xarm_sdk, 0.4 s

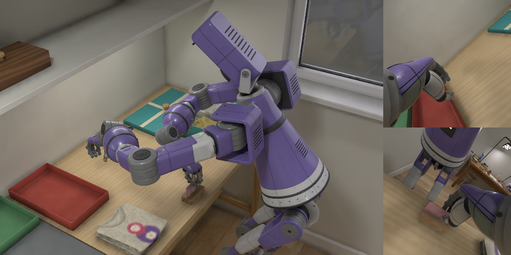R 249 133 78, 0 0 -100, -100 6 0, 13, tips 15 33 124, 24 61 125, 6 62 125, -10 40 66. L 599 250 157, 7 -2 -100, -96 27 -7, 30, tips 15 -24 124, 21 -69 125, 4 -70 126, -13 -70 122. Base. Camera -440 1374 1281, 41 -73 -55, -87 -49 0
right.set_servo_cartesian([249.5, 132.7, 78.2, 179.8, -0.2, -93.5])
right.set_gripper_position(116)
right.move_thumb(15.2, 33.2, 123.7)
right.move_index(23.7, 60.8, 125.4)
right.move_middle(5.8, 61.8, 125.1)
right.move_ring(-9.8, 40.4, 65.5)
left.set_servo_cartesian([599.1, 250.5, 157.1, -175.9, 0.2, -105.5])
left.set_gripper_position(269)
left.move_thumb(15.1, -24.0, 124.3)
left.move_index(20.9, -69.1, 125.3)
left.move_middle(4.2, -69.7, 125.6)
left.move_ring(-12.7, -69.9, 121.8)
base.move(0.0, 0.0, 0.0)

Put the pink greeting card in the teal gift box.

right.set_servo_cartesian([249.0, 132.9, 72.3, 179.9, -0.1, -93.5])
right.set_gripper_position(144)
right.move_thumb(14.8, 30.8, 124.5)
right.move_index(24.1, 62.2, 126.1)
right.move_middle(5.8, 62.1, 125.8)
right.move_ring(-9.8, 40.6, 66.2)
left.set_servo_cartesian([599.1, 250.6, 157.6, -175.8, 0.2, -105.5])
left.set_gripper_position(268)
left.move_thumb(15.1, -24.1, 124.3)
left.move_middle(4.1, -70.5, 125.6)
left.move_ring(-12.8, -70.2, 121.8)
